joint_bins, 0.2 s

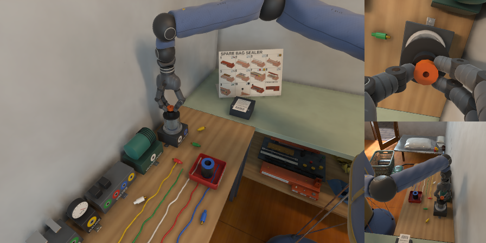R joints 105 16 -104 78 -83 15 136, 884 -27 201, 0 0 -100, 97 24 0, 22, tips 0 -24 176, 15 21 177, -15 19 178. Torso joints 679. Camera 399 528 725, 46 -61 -64, -82 -58 -5

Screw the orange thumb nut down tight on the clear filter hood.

129 127 125 126 129 131 138 39 128 122 130 128 133 129 128 134 130 129
